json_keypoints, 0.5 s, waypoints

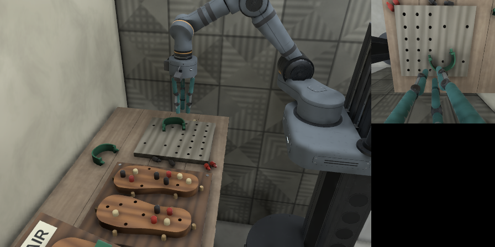R 525 -58 80, 0 6 -100, 74 67 4, 28. Camera 340 926 648, 15 -83 -54, -98 -17 0
{"arm": {"points": [525.3, -65.3, 200.2, 507.6, -73.7, 79.4, 542.8, -41.5, 81.5]}}

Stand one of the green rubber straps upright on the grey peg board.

{"arm": {"points": [554.8, -125.3, 174.4, 510.3, -73.8, 73.6, 546.2, -56.7, 74.3]}}
